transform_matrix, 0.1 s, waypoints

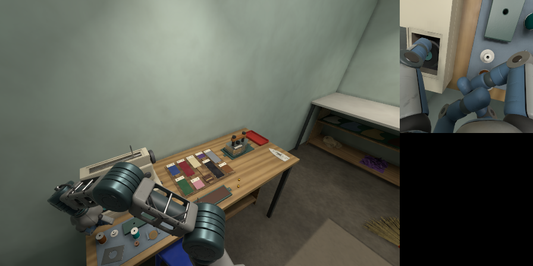R 566 353 73, 16 -7 -99, -86 48 -17, 62, tips 0 -89 158, 21 0 125, 0 -8 142, 23 0 98. Base. Camera 20 123 804, 75 -38 -54, -45 -89 0
matrix: -0.484 -0.861 0.157 0.566 -0.875 0.479 -0.072 0.353 -0.013 -0.172 -0.985 0.073; gripper: 0.062; thumb: 0.000 -0.089 0.158; index: 0.021 0.000 0.125; middle: 0.000 -0.008 0.142; ring: 0.023 0.000 0.098
base: 0.000 0.000 0.000

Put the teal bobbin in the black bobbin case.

matrix: -0.419 -0.895 0.153 0.562 -0.908 0.413 -0.067 0.353 -0.003 -0.167 -0.986 0.065; gripper: 0.061; thumb: 0.000 -0.089 0.157; middle: 0.000 -0.009 0.141; ring: 0.024 0.000 0.098
